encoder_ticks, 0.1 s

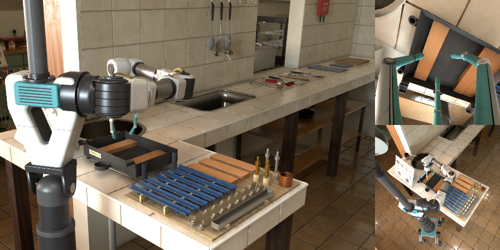R joints 84 23 -82 78 -97 93 0, 568 -11 122, 0 1 -100, -58 -81 -1, 82, tips 0 -47 199, 41 24 199, -41 24 199. Torso joints 464. Base. Camera -1115 -669 743, 93 20 -31, 21 -98 2
2999,2306,1112,2937,941,3110,2053,82,0,-47,199,41,24,199,-41,24,199,464,0,0,2048

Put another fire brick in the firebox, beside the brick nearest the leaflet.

3002,2392,1125,2978,950,3122,2118,85,0,-49,199,42,25,199,-43,24,199,464,0,0,2048
